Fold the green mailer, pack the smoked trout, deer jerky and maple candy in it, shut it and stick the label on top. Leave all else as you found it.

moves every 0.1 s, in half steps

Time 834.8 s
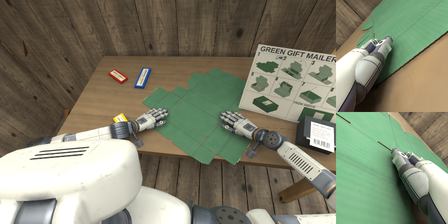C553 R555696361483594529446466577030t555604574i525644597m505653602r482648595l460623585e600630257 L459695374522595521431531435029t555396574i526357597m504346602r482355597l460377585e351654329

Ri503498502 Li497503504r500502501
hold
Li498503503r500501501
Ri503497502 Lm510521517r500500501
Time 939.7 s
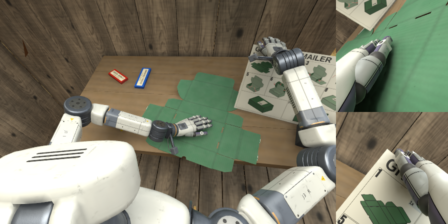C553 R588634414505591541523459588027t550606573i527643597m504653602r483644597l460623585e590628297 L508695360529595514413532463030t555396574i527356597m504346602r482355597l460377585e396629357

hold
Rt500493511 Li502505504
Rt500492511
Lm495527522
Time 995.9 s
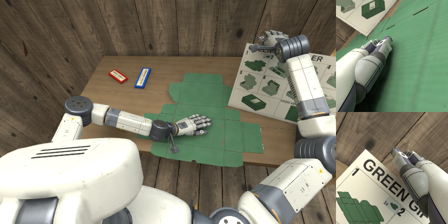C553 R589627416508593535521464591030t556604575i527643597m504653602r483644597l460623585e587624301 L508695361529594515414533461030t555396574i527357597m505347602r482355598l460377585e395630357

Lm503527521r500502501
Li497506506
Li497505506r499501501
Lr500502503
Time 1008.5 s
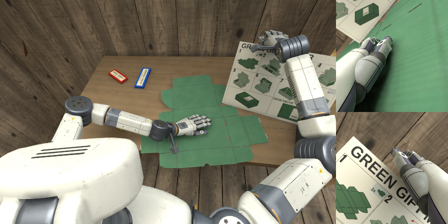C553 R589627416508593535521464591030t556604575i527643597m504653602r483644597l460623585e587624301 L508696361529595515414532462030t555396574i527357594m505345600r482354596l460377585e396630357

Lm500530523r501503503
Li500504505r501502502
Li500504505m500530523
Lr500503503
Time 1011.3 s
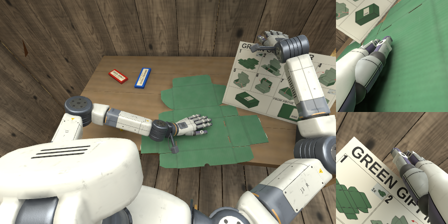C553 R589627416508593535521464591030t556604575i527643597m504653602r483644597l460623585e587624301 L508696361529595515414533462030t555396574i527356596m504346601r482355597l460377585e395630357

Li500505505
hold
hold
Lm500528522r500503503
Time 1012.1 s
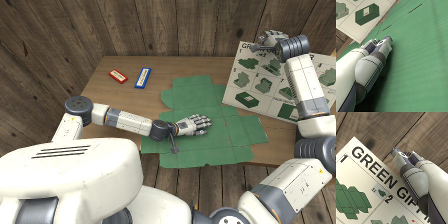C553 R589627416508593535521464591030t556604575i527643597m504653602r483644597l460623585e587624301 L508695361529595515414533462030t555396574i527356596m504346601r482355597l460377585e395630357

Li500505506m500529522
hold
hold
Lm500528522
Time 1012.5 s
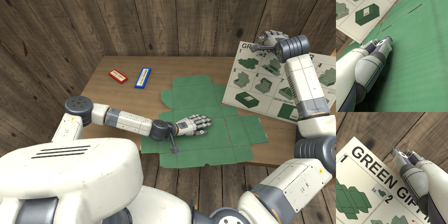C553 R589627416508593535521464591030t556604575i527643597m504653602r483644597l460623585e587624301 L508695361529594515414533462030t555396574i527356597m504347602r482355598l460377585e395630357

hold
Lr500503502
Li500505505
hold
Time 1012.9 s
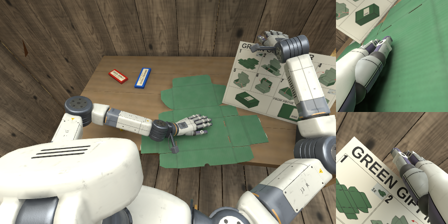C553 R589627416508593535521464591030t556604575i527643597m504653602r483644597l460623585e587624301 L508695361529594515414533462030t555396574i527356597m504346602r482356597l460377585e395630357

Lr501504504
Lr501503503
Lm500527522
hold
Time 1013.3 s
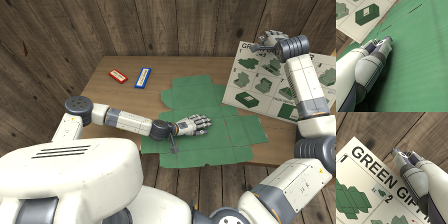C553 R589627416508593535521464591030t556604575i527643597m504653602r483644597l460623585e587624301 L508695361529594515414533462030t555396574i527356597m504346601r482356597l460377585e395630357

Lr500502503
hold
hold
Lm500528522r501503504
Li500506506
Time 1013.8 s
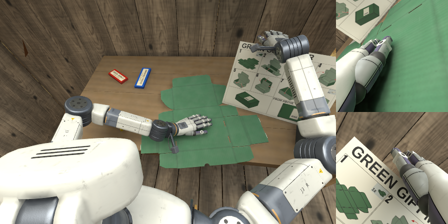C553 R589627416508593535521464591030t556604575i527643597m504653602r483644597l460623585e587624301 L508696361529595515414533462030t555396574i527356596m504346601r482355597l460377585e395630357

Lr501502503
hold
Lm501528522
Li500506506r500502502
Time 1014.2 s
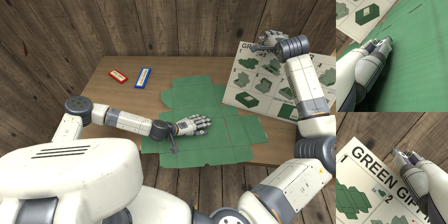C553 R589627416508593535521464591030t556604575i527643597m504653602r483644597l460623585e587624301 L508695361529594515414533462030t555396574i527357597m504346601r482355598l460377585e395630357

hold
Li499506507m500529522
hold
hold
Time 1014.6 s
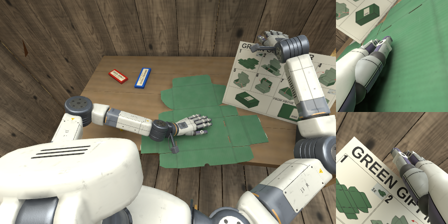C553 R589627416508593535521464591030t556604575i527643597m504653602r483644597l460623585e587624301 L508695361529594515414533462030t555396574i526357597m504347602r482355598l460377585e395630357

Li500506506
hold
hold
hold
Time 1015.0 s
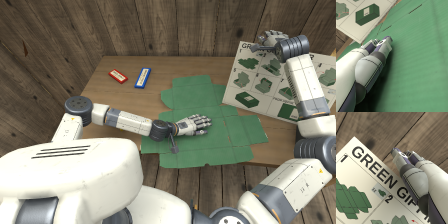C553 R589627416508593535521464591030t556604575i527643597m504653602r483644597l460623585e587624301 L508695361529594515414533462029t555396574i526357597m504347602r482355598l460377585e395630357

Lm501528522r501502502
Li500505506
hold
hold
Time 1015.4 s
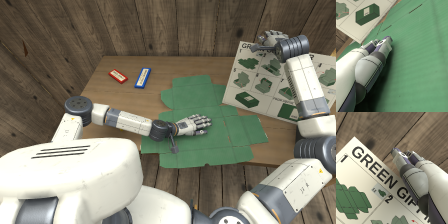C553 R589627416508593535521464591030t556604575i527643597m504653602r483644597l460623585e587624301 L508695361529594515414533462030t555396574i527356597m504346602r483355598l460377585e395630357

Li500505505
Li500504505
Li500505505
Li500504504
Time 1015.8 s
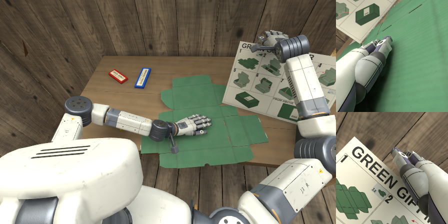C553 R589627416508593535521464591030t556604575i527643597m504653602r483644597l460623585e587624301 L508695361529594515414533462030t555396574i527356597m504346602r483355597l460377585e395630357

Li500505505
Li500506505r500501502
hold
Li500505506r500502502
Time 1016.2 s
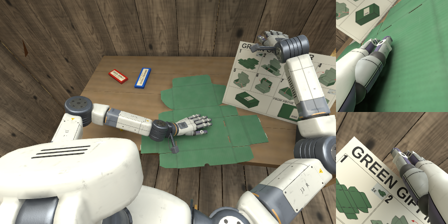C553 R589627416508593535521464591030t556604575i527643597m504653602r483644597l460623585e587624301 L508695361529594515414533461030t555396574i527357596m504346601r482355597l460377585e395630357

Li500504505r500503504
Li500505506m500529522r500503503
Lr500502502
Li500506506r500503502
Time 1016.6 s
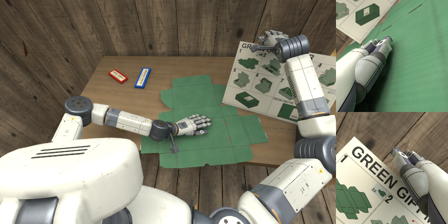C553 R589627416508593535521464591030t556604575i527643597m504653602r483644597l460623585e587624301 L508695361529594515414533462030t555396574i527357597m504347602r482355598l460377585e395630357

Lr500501501
hold
Lr500502502
Lr500502502
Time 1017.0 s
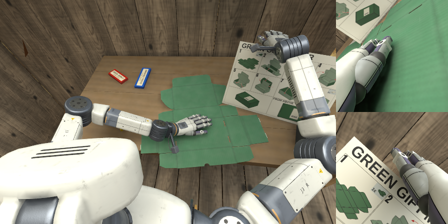C553 R589627416508593535521464591030t556604575i527643597m504653602r483644597l460623585e587624301 L508695361529594515414533462030t555396574i527357597m504347602r482355597l460377585e395630357

Li500505506
hold
hold
Lm501528522
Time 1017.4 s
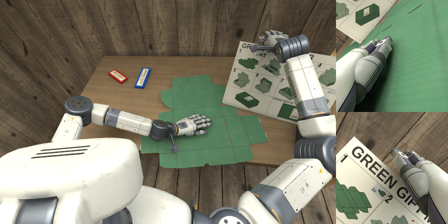C553 R589627416508593535521464591030t556604575i527643597m504653602r483644597l460623585e587624301 L508695361529594515414533462030t555396574i527356597m504347602r482355597l460377585e395630357

Li500505505
hold
hold
hold
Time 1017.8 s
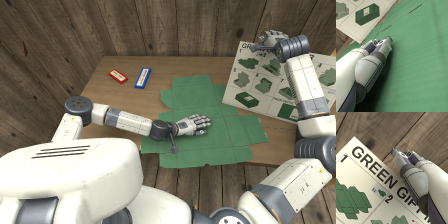C553 R589627416508593535521464591030t556604575i527643597m504653602r483644597l460623585e587624301 L508695361529594515414533462030t555396574i527357597m504346602r482355597l460377585e395630357

Lr501501502
hold
hold
hold
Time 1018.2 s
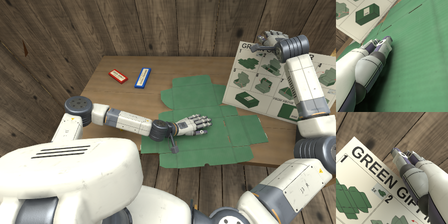C553 R589627416508593535521464591030t556604575i527643597m504653602r483644597l460623585e587624301 L508695361529594515414533461030t555396574i527356597m504346602r483355597l460377585e395630357

Lr500503503
hold
Lr500502502
hold
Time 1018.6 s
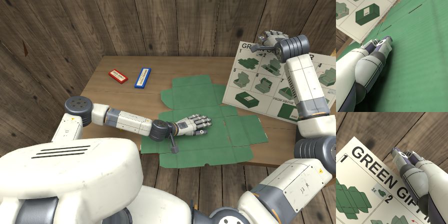C553 R589627416508593535521464591030t556604575i527643597m504653602r483644597l460623585e587624301 L508695361529594515414533461030t555396574i527357597m504346602r482355597l460377585e395630357

hold
Lr500502502
hold
hold
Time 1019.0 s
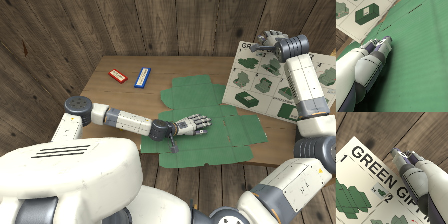C553 R589627416508593535521464591030t556604575i527643597m504653602r483644597l460623585e587624301 L508695361529594515414533462030t555396574i527357597m504346602r482355597l460377585e395630357

hold
hold
hold
Li501505506
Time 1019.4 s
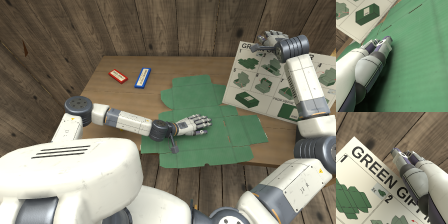C553 R589627416508593535521464591030t556604575i527643597m504653602r483644597l460623585e587624301 L508695361529594515414533461030t555396574i527356597m504346602r482355597l460377585e395630357

hold
hold
hold
hold
hold
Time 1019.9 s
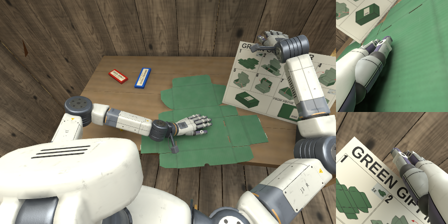C553 R589627416508593535521464591030t556604575i527643597m504653602r483644597l460623585e587624301 L508695361529594515414533461030t555396574i527356597m504346602r482355597l460377585e395630357

hold
Li500506505
hold
Li500505505
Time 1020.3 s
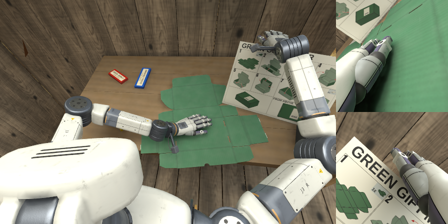C553 R589627416508593535521464591030t556604575i527643597m504653602r483644597l460623585e587624301 L508695362529594515414533461030t555396574i527357597m504346602r482355597l460377585e395630357

Li500506506
Li500505505
Li500506506
Li500505506
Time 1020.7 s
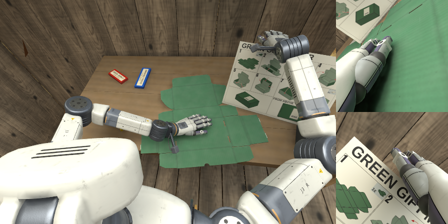C553 R589627416508593535521464591030t556604575i527643597m504653602r483644597l460623585e587624301 L508695362529594515414533461030t555396574i527357596m504346602r482355597l460377585e395630357

hold
hold
hold
hold
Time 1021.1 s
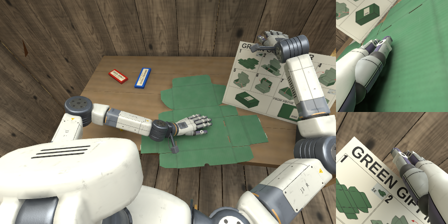C553 R589627416508593535521464591030t556604575i527643597m504653602r483644597l460623585e587624301 L508695361529594515414533461030t555396574i527357597m504346602r482355597l460377585e395630357

hold
hold
hold
hold
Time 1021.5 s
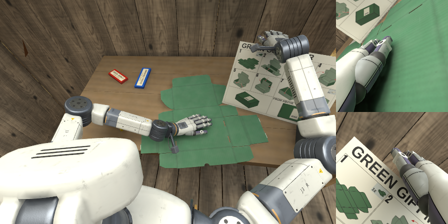C553 R589627416508593535521464591030t556604575i527643597m504653602r483644597l460623585e587624301 L508695361529594515414533461030t555396574i527357597m504346602r482355597l460377585e395630357

hold
hold
hold
hold
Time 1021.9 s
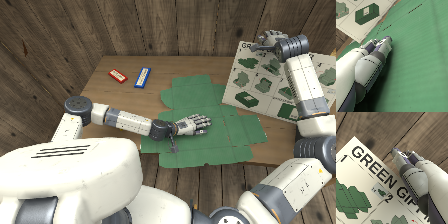C553 R589627416508593535521464591030t556604575i527643597m504653602r483644597l460623585e587624301 L508695361529594515414533461030t555396574i527357597m504346602r482355597l460377585e395630357

hold
hold
hold
hold
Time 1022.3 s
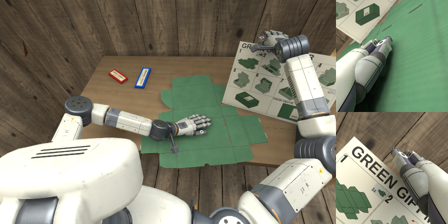C553 R589627416508593535521464591030t556604575i527643597m504653602r483644597l460623585e587624301 L508695362529594515414533461030t555396574i527357597m504346602r482355597l460377585e395630357

hold
hold
Lr500502503
Li500506506
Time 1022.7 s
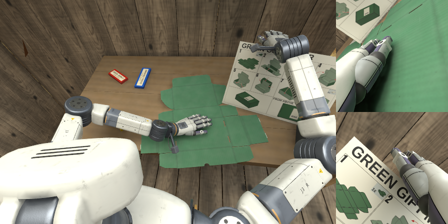C553 R589627416508593535521464591030t556604575i527643597m504653602r483644597l460623585e587624301 L508695361529594515414533461030t555396574i527357597m504346602r482355597l460377585e395630357

hold
Lr500501501
Lr500502502
Lm500527522
Lr500501501
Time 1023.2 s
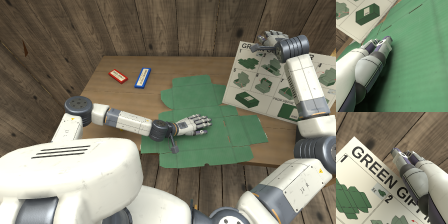C553 R589627416508593535521464591030t556604575i527643597m504653602r483644597l460623585e587624301 L508695362529594515414533461030t555396574i527357597m504346602r482355597l460377585e395630357

Lr500502502
Lm501528522
hold
hold
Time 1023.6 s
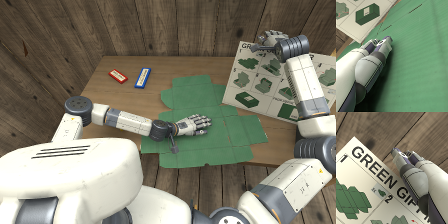C553 R589627416508593535521464591030t556604575i527643597m504653602r483644597l460623585e587624301 L508695361529594515414533461030t555396574i527357597m504346602r482355597l460377585e395630357

hold
hold
hold
hold
hold
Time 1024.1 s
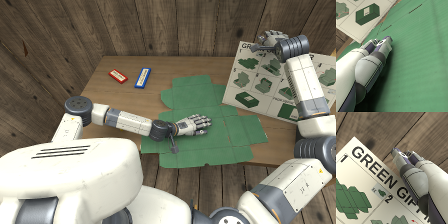C553 R589627416508593535521464591030t556604575i527643597m504653602r483644597l460623585e587624301 L508695361529594515414533461030t555396574i527357597m504346602r482355597l460377585e395630357

hold
hold
hold
Lr500503502
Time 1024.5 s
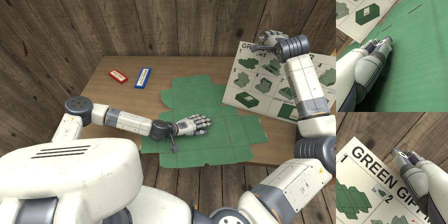C553 R589627416508593535521464591030t556604575i527643597m504653602r483644597l460623585e587624301 L508695361529594515414533461030t555396574i527357597m504346602r482355597l460377585e395630357

hold
Li500505507
Lr500503504
Lr500503503
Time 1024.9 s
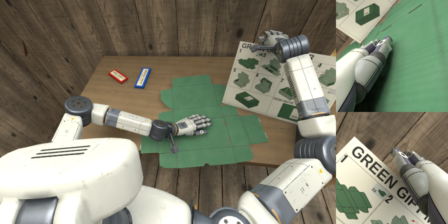C553 R589627416508593535521464591030t556604575i527643597m504653602r483644597l460623585e587624301 L508695361529594515414533461030t555396574i527356597m504346602r482356597l460377585e395630357

Li500508508r500503504
Li500508509
Li500508508m501527521r500503504
R483502513498502503500 Li500507507r500502503
